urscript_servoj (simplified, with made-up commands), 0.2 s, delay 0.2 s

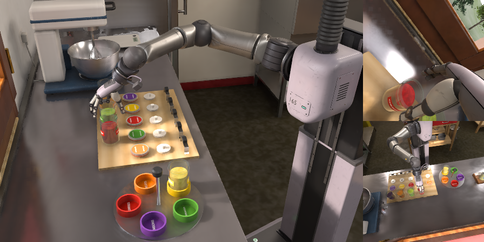R joints 104 61 76 80 -108 -61 45, 608 -349 994, 0 0 -100, 94 -34 0, 76, tips 13 -5 105, 20 84 105, 6 83 105, -9 34 55. Torso joints 769. Base. Camera 964 690 1658, -44 -72 -55, -85 52 0
servoj([1.8161, 1.0669, 1.3180, 1.4026, -1.8905, -1.0689, 0.7877])
rq_move(14)
set_thumb([0.013, -0.005, 0.105])
set_index([0.020, 0.084, 0.105])
set_middle([0.006, 0.083, 0.105])
set_ring([-0.009, 0.034, 0.055])
set_torso([0.769])
set_base([0.000, 0.000, 0.0000])

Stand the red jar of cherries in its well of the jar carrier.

servoj([1.8126, 1.0688, 1.3175, 1.3826, -1.8772, -1.0514, 0.7687])
set_base([0.000, 0.000, 0.0001])
